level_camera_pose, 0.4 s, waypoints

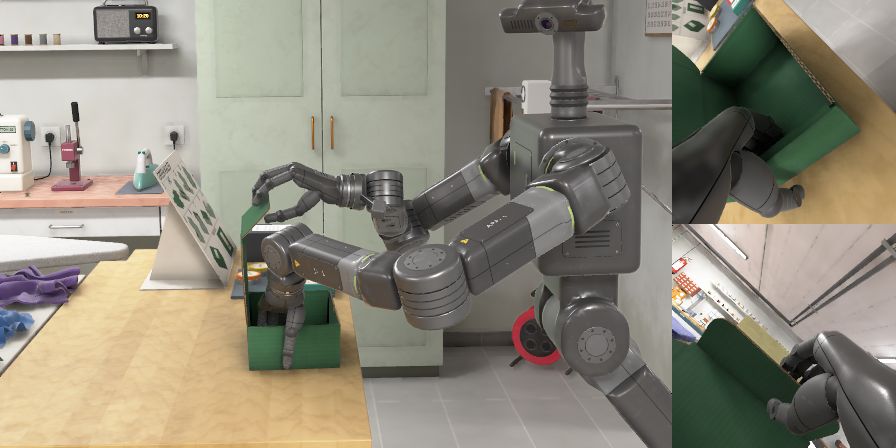R -129 323 1867, -85 53 -7, -50 -84 -22, 23, tips 15 28 124, 21 67 125, 4 66 125, -13 65 121, -27 67 109. L -89 559 1749, -10 99 -11, 7 -10 -99, 46, tips 15 -17 124, 21 -77 125, 4 -77 125, -12 -78 122, -27 -80 110. Base. Camera 581, 0 19 98, 100 1 0
R468581717415553493450416478023t500500500i500500500m500500500r500500500l500500500 L478640687490599489507490401046t500500500i500500500m500500500r500500500l500500500 B500500500

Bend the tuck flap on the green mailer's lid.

R468580717415553493450416478023t500499500r500501500 L478642687490599487507488401050i501490500l500501500
